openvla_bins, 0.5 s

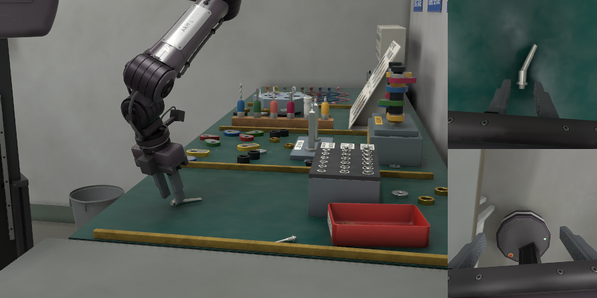R -486 118 858, 1 97 23, -99 4 -12, 110. L -110 95 1229, 23 85 47, 77 14 -63, 34. Base. Camera 1311, -1 -97 -23

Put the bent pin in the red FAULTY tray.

128 128 128 128 128 128 255 130 139 133 128 127 128 78 128 128 128
